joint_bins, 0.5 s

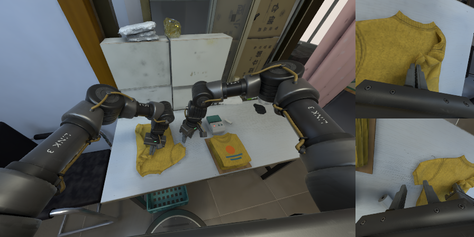R joints 96 18 -110 101 -63 4 136, 503 -95 107, -1 14 -99, -60 79 12, 42. L joints 89 -6 -126 72 -77 20 163, 483 108 25, -24 31 -92, 8 95 30, 3. Torso joints 700. Base. Camera 131 -8 648, 70 -7 -71, -9 -100 0

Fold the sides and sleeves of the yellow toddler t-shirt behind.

128 128 128 128 128 128 128 97 128 124 128 123 127 131 127 64 128 128 128 128
